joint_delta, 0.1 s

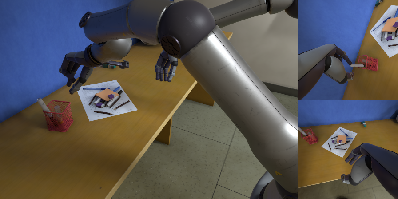R joints -31 49 78 -16 36 56, 585 93 180, -28 46 -84, 94 -5 -34, 45, tips 16 21 136, 25 82 138, 6 82 138, -15 83 134. L joints 11 33 73 113 -26 -159, 668 430 211, 17 48 -86, -98 3 -18, 8, tips 16 -30 136, 24 -73 138, 6 -36 98, -11 -31 88. Camera -34 653 611, 66 -52 -54, -61 -80 3

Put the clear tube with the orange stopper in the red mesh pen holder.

R500500501499499501501t500499500i500500500m500500500r500500500 L501472543503498511501t500500500i500500500m500500500r500500500
